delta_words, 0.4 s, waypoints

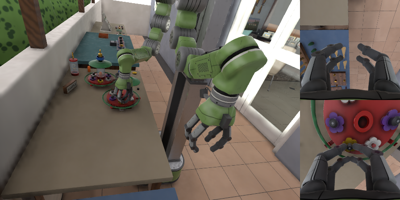R -84 535 794, 0 100 1, 77 0 63, 12, tips 19 -14 146, 18 13 145, -18 6 143, -18 -6 143. L 200 342 330, 0 100 0, 99 0 15, 36, tips 18 26 146, 18 -26 146, -18 -26 146, -18 26 146. Base. Camera 611, 7 54 84, 99 -13 0

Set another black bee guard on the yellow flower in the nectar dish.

R up 6 open 5t500497500i500503500m500503500r500497500 L right 0 tipaway 0 open 1t500500500i500500500m500500500r500500500 B500500500
